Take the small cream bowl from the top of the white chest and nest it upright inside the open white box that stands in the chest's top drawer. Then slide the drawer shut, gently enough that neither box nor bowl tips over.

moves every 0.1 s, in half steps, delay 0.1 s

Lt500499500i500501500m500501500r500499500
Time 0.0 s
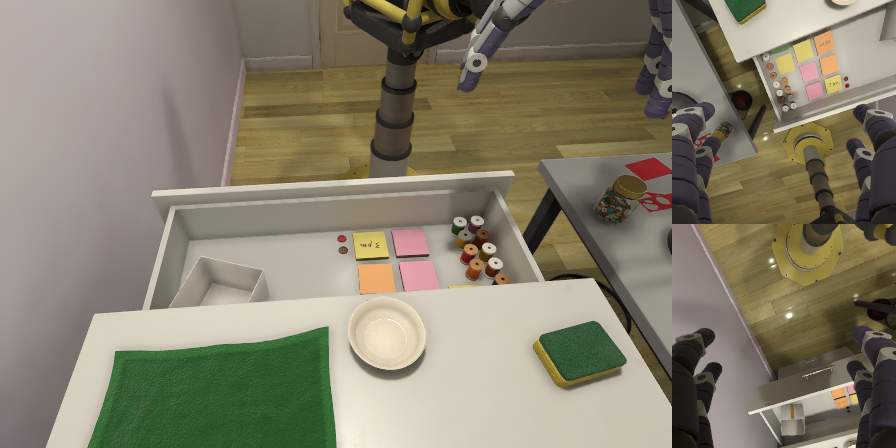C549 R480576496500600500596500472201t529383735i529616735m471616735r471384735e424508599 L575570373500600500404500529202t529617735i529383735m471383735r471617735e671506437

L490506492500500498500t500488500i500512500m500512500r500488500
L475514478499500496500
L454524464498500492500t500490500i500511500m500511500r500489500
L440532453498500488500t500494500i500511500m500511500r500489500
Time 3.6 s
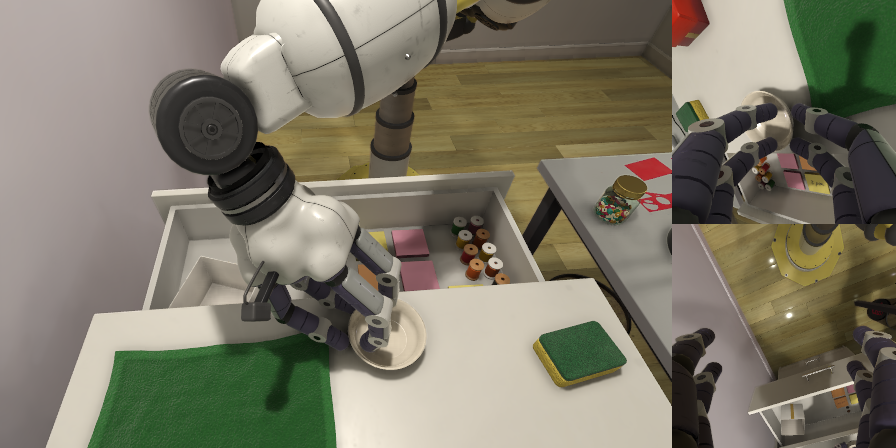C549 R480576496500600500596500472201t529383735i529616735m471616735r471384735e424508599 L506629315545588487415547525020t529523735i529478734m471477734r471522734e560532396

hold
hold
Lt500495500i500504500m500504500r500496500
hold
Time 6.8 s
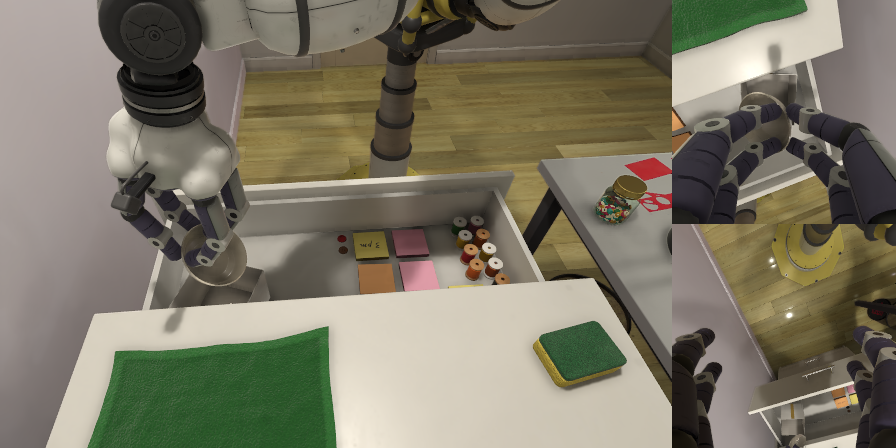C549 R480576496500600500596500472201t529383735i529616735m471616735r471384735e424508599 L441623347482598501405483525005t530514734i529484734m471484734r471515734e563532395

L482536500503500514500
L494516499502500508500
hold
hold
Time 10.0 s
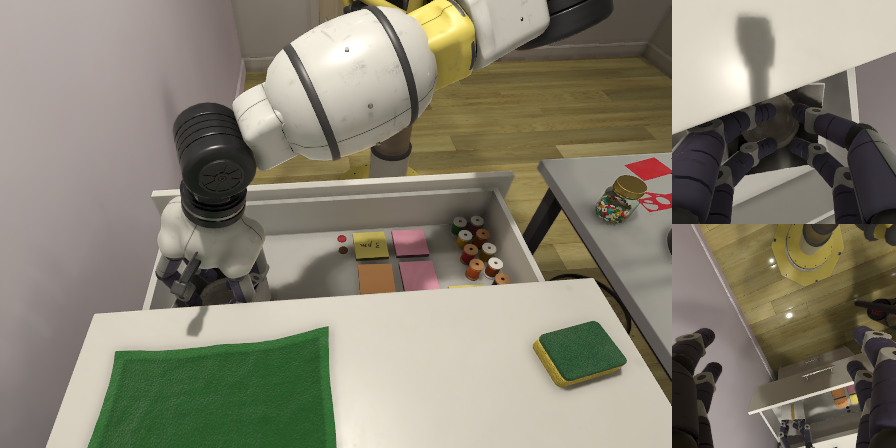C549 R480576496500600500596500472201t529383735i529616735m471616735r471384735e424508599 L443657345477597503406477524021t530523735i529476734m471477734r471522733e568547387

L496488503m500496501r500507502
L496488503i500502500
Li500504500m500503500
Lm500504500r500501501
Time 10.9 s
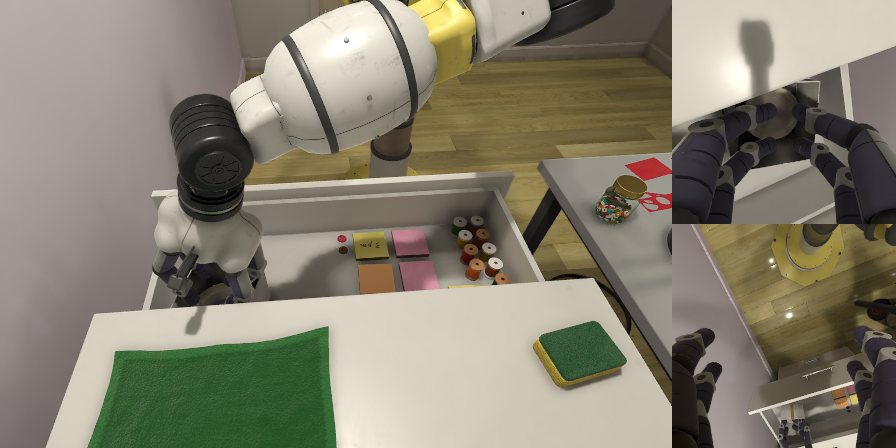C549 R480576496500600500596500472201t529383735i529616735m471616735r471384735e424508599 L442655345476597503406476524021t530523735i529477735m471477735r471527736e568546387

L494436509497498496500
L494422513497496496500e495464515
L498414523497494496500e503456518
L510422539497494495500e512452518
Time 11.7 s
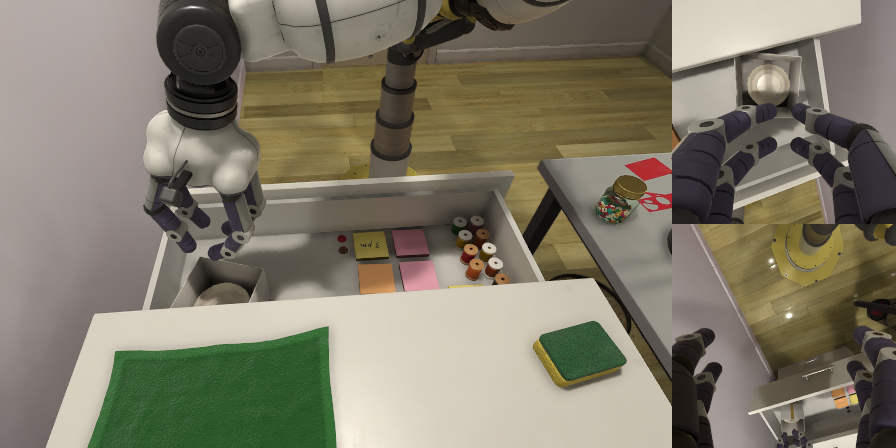C549 R480576496500600500596500472201t529383735i529616735m471616735r471384735e424508599 L446630359480598497404481519021t530523735i529477735m471477735r471523735e575529394

L552498600498494492500e542462516
L550498600498494492500e538466515
L552500598500494492500e536484505
L552498600500494492500e535496499
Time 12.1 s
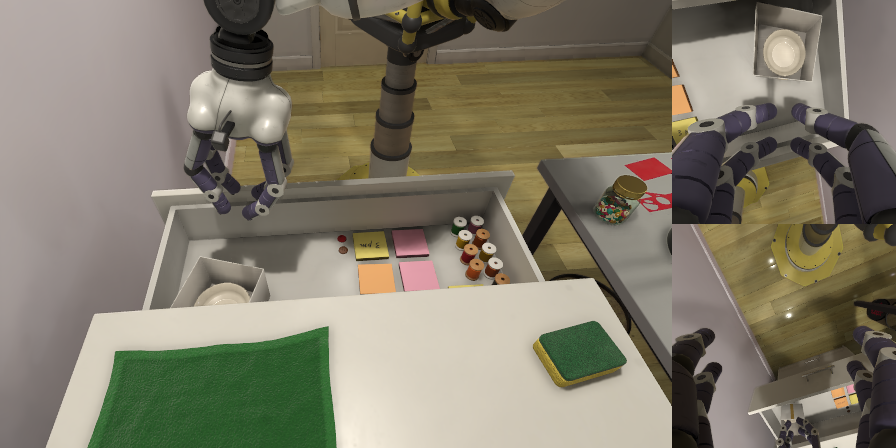C549 R480576496500600500596500472201t529383735i529616735m471616735r471384735e424508599 L457628379483598491402485514021t530523735i529477735m471477735r471523735e585519398

L552500600500494492500e529490504
L550500600501494494500
L550498598500494492500
L552500598500494492500e510486510
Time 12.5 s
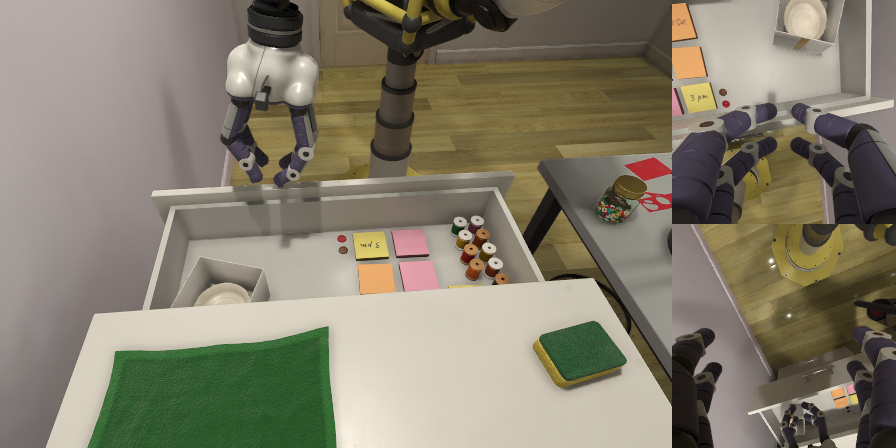C549 R480576496500600500596500472201t529383735i529616735m471616735r471384735e424508599 L469628400487598488401488509021t530523735i529477735m471477735r471523735e593514400

L552504598500494492500e510504498
L554514595500494492500e503496504
L554530587500494492500e493492505
L552548575500494492500e487518486
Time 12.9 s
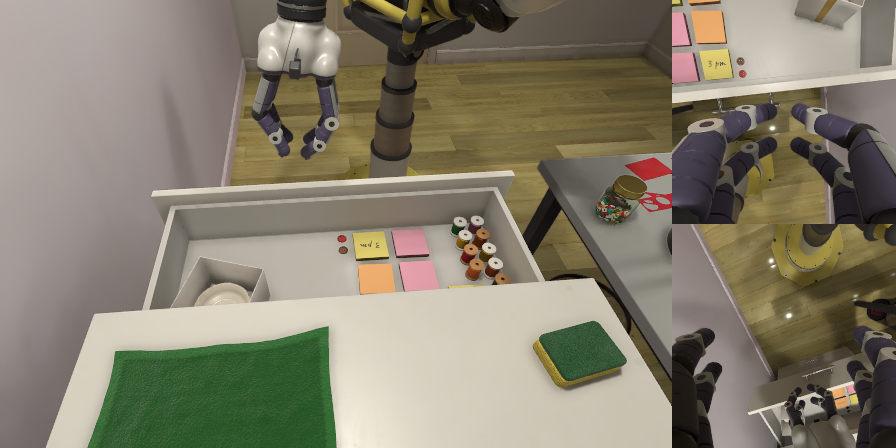C549 R480576496500600500596500472201t529383735i529616735m471616735r471384735e424508599 L480629420491598484400491504021t530523735i529477735m471477735r471523735e596511402

L549572551502492491500e481532477
L541588531503494493500e474528483
L531592512501494494500e470530482
L527594503499494494500e468558463
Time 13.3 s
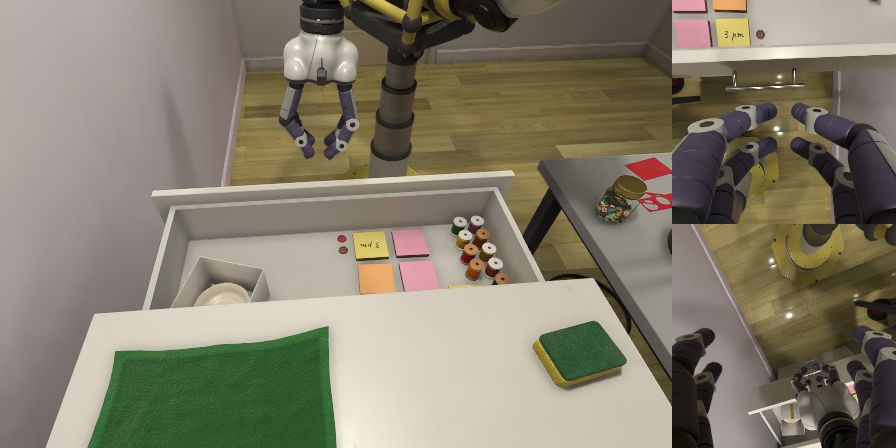C549 R480576496500600500596500472201t529383735i529616735m471616735r471384735e424508599 L491642432495598482400495499021t530523735i529477735m471477735r471523735e592514400

L523596493499494494500e470564461
L520592490499494496500
L517572493500496498500
L511546496500498498500
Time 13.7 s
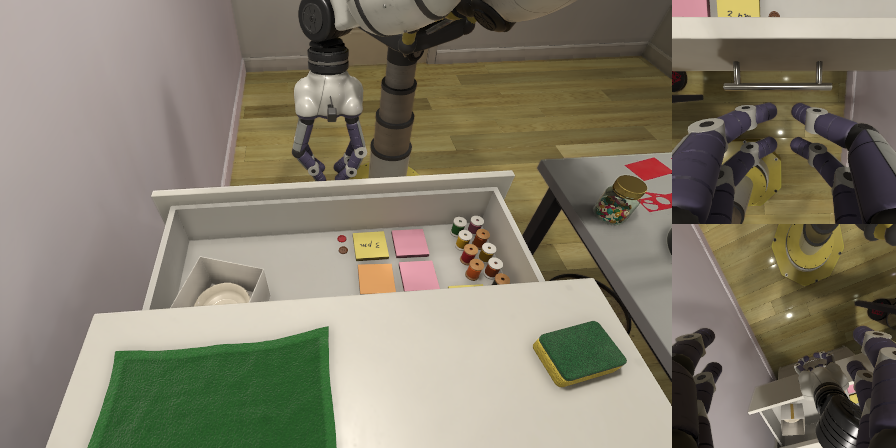C549 R480576496500600500596500472201t529383735i529616735m471616735r471384735e424508599 L496663431501598480400499494021t530523735i529477735m471477735r471523735e584524394

L508524498
hold
hold
hold
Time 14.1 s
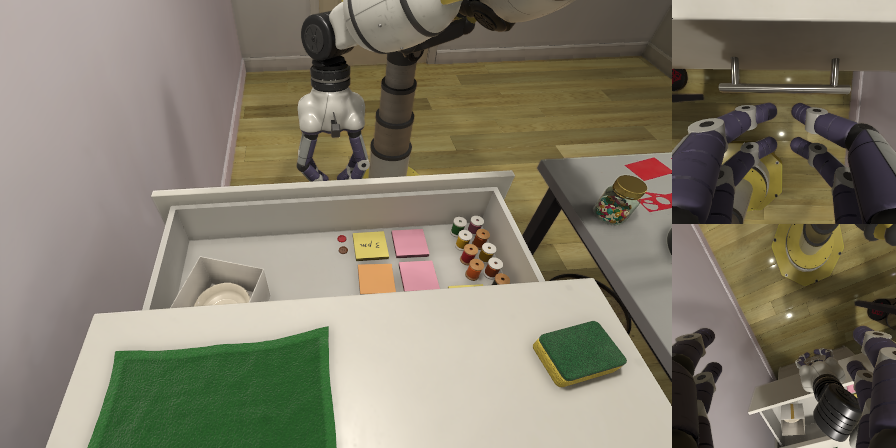C549 R479576496500600500596500472201t529383735i529616735m471616735r471384735e424508599 L498669430502598479400500493021t530523735i529477735m471477735r471523735e582526394

L500500488
L502498477
L502498471
L502498469
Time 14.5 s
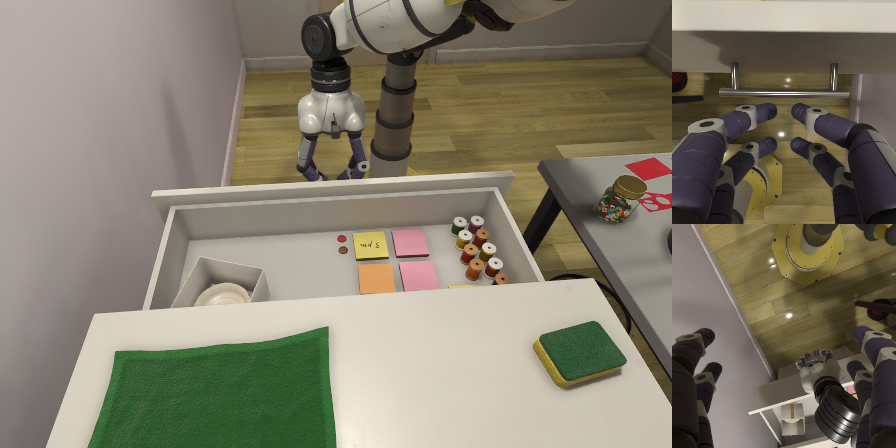C549 R480576496500600500596500472201t529383735i529616735m471616735r471384735e424508599 L498669428502598480400500494021t530523735i529477735m471477735r471523735e584526393

L502498461
L502498451e530516488
L504498438
L505500432i500501500
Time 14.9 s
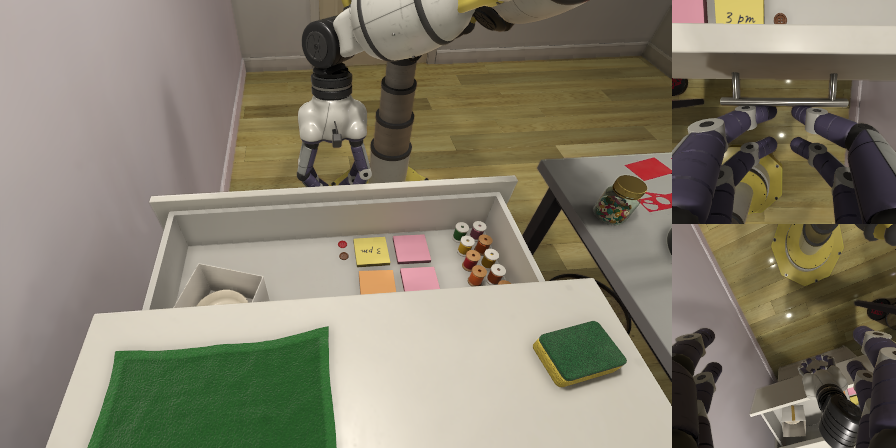C549 R479576496500600500596500472201t529383735i529616735m471616735r471384735e424508599 L498669420502598480400500493021t529523735i529477735m471477735r471523735e590529391

L504498430
L504498430
L506500427
L506500427e531520492
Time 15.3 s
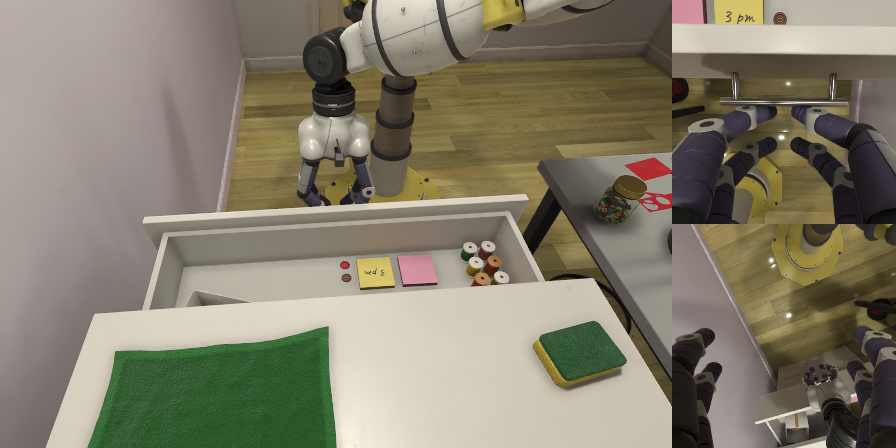C549 R480576496500600500596500472201t529383735i529616735m471616735r471384735e424508599 L499668406502598481400500493021t530523735i529477735m471477735r471523735e598533388

L506500427e529520492
L506500427e525518493
L506500427
L506500427
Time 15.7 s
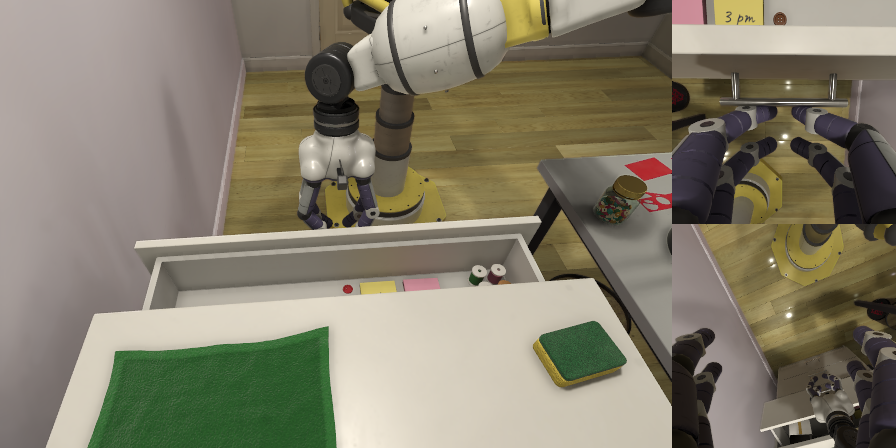C549 R480576496500600500596500472201t529383735i529616735m471616735r471384735e424508599 L500668390502598481400500493020t530523735i529477735m471477735r471523735e605538387

L506500427
L506500425
L506500425t500499500
L504500430e513514495
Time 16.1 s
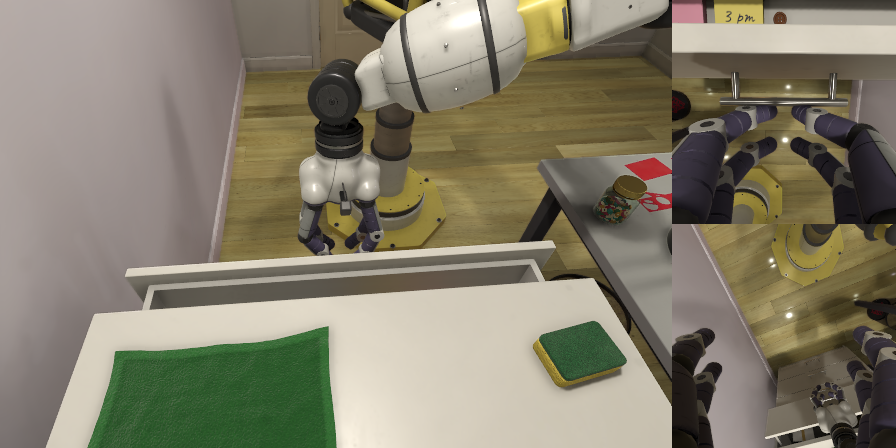C549 R480576496500600500596500472201t529383735i529616735m471616735r471384735e424508599 L502668375502598481400500493020t530523735i529477735m471477735r471523735e609541386

L504500436i500500499e507516495
L505500442
L504500450
L504500456t500501500
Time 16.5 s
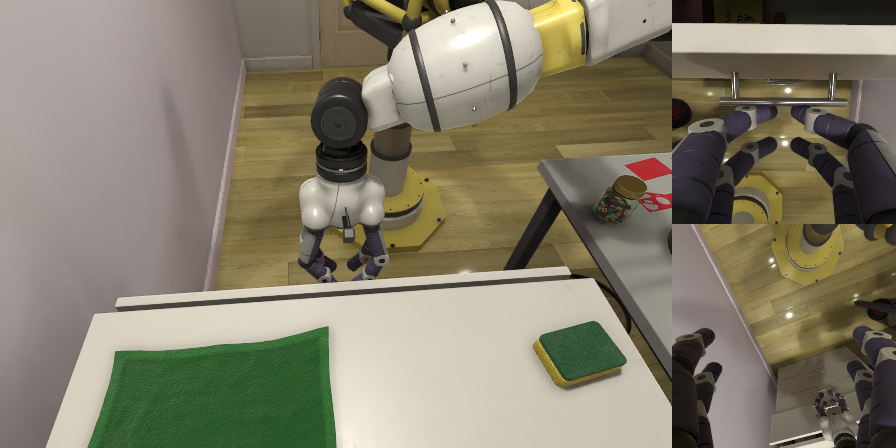C549 R480576496500600500596500472201t529383735i529616735m471616735r471384735e424508599 L503668361502598481400501493019t530522735i529478734m471477735r471523735e611544384

L502500461i500500501
L503500465
L502500469
L500498480t500506500i500494500m500495500r500505500
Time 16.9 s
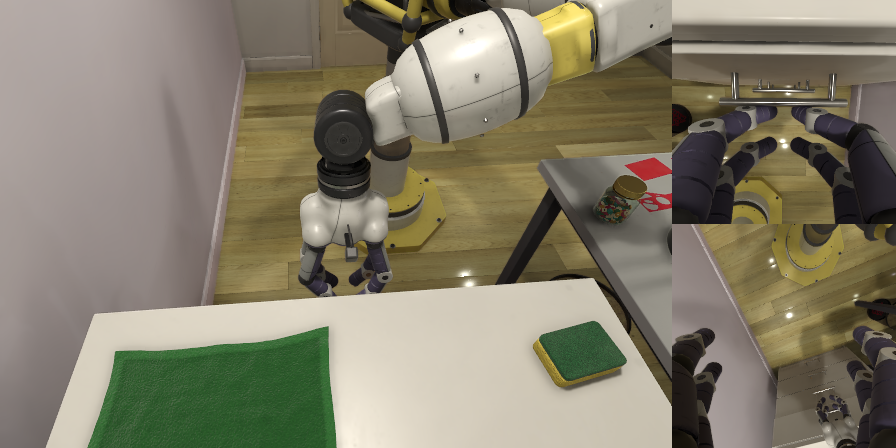C549 R480576496500600500596500472201t529383735i529616735m471616735r471384735e424508599 L503669352502598481400500493020t529523735i529477735m471477735r471523735e611545384

L499494506t500517500i500482500m500483500r500517500
L497486535t500517500i500482500m500482500r500518500
L496478562
L493474577e505484507
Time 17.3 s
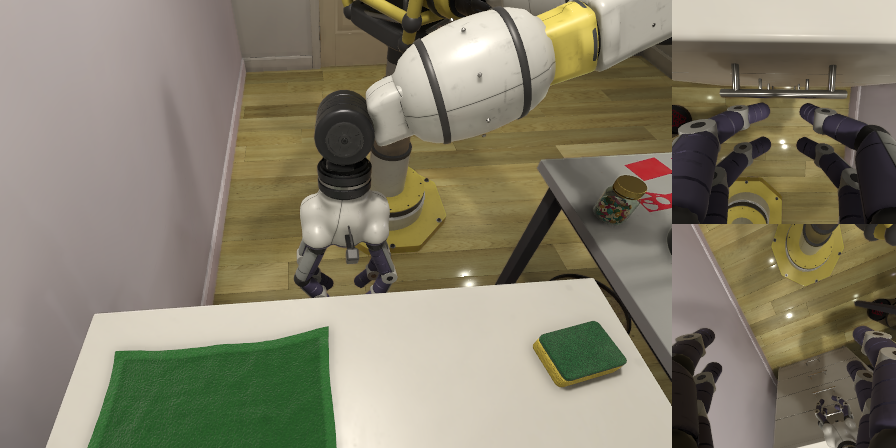C549 R480576496500600500596500472201t529383735i529616735m471616735r471384735e424508599 L503667353501598480400500493050t529538735i529463735m471463735r471537735e611544384

L494474581
L495476578
L494478564
L495484546
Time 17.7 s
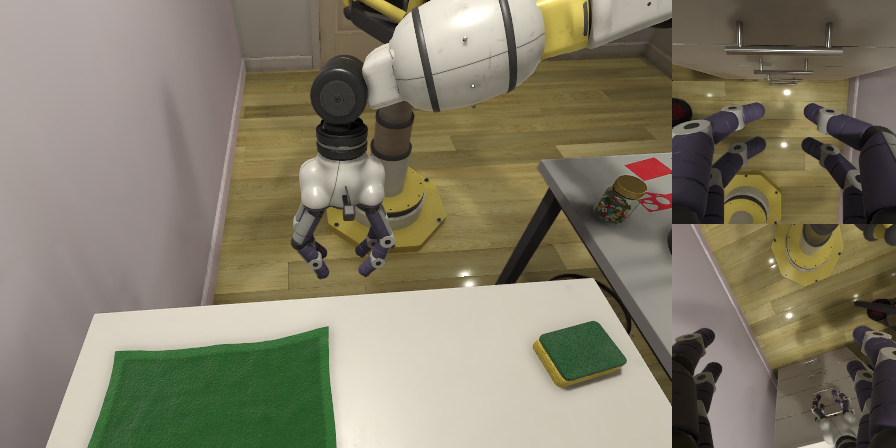C549 R480576496500600500596500472201t529383735i529616735m471616735r471384735e424508599 L502662369501598478400500493058t529542735i529458735m471458735r471542735e612540386

L498494523
hold
hold
hold
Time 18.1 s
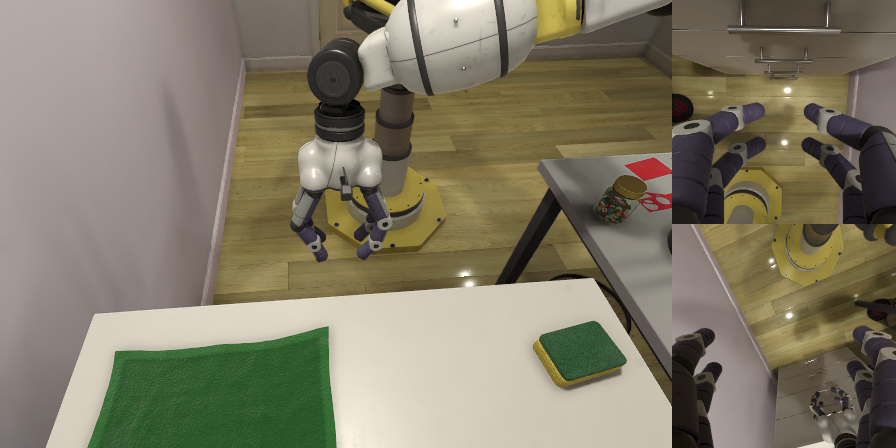C549 R480576496500600500596500472201t529383735i529616735m471616735r471384735e424508599 L502660375501598479400500493058t529542735i529458735m471458735r471542735e611537387

hold
hold
hold
hold
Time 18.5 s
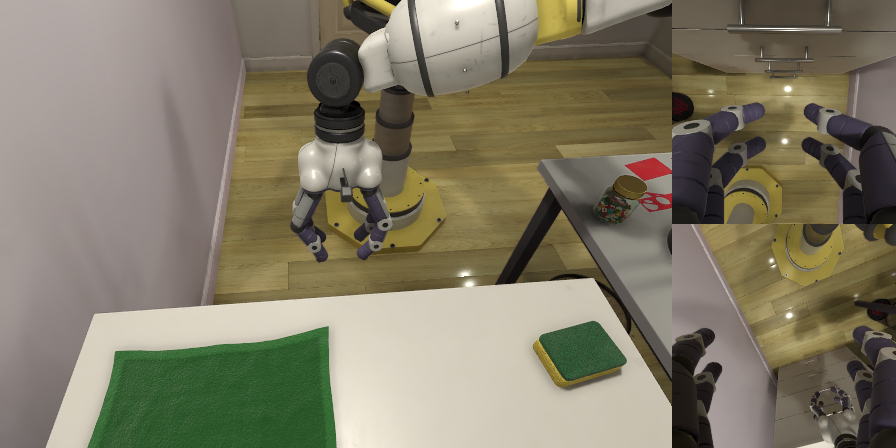C549 R480576496500600500596500472201t529383735i529616735m471616735r471384735e424508599 L502660375502598480400500493058t529542735i529458735m471458735r471542735e611538387

hold
hold
hold
hold
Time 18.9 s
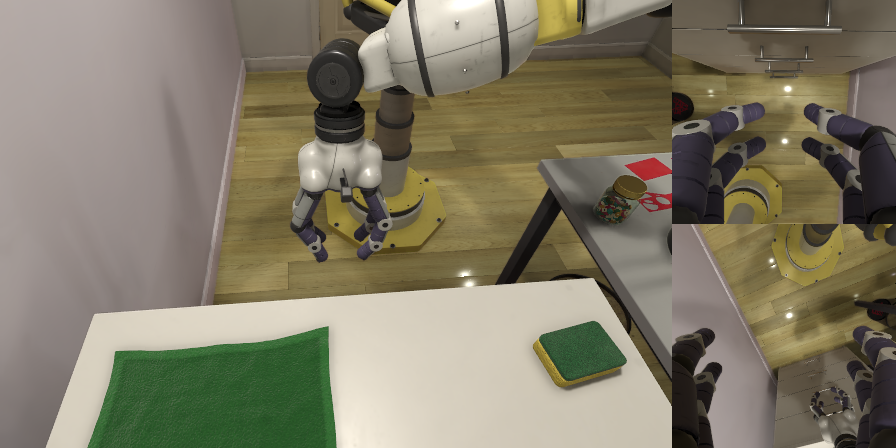C549 R480576496500600500596500472201t529383735i529616735m471616735r471384735e424508599 L502660375502598480400500493058t529542735i529458735m471458735r471542735e611538387

hold
hold
hold
hold
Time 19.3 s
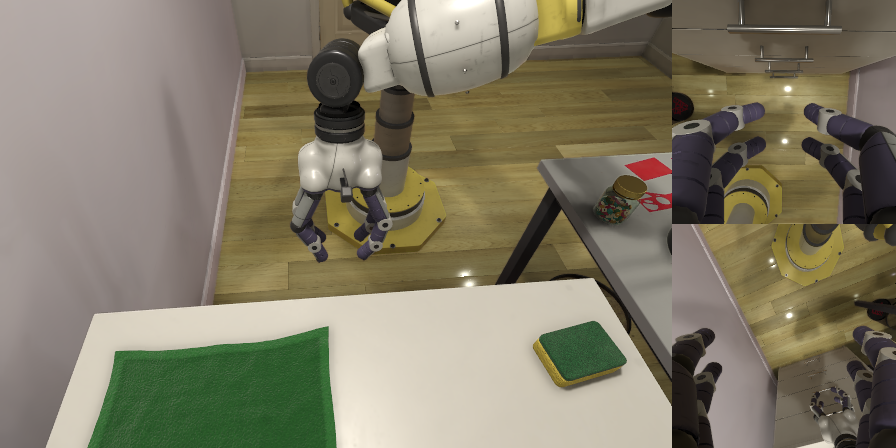C549 R480576496500600500596500472201t529383735i529616735m471616735r471384735e424508599 L502660375502598480400500493058t529542735i529458735m471458735r471542735e611538387

done
